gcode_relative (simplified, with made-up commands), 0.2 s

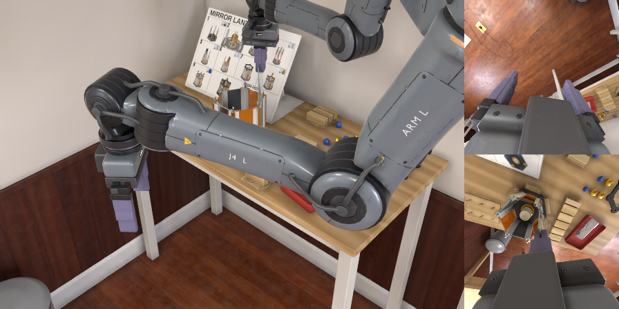R 283 -624 266, 0 0 -100, -98 20 0, 2. L 496 63 344, 0 0 -100, 0 -100 0, 94. Base. Camera 282 712 917, 6 -81 -58, -100 -5 -3

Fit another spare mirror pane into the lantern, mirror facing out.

T1 G91 G1 X-0.1 Y0.0 Z-16.2 A0.0 B0.0 C0.0 S0.0
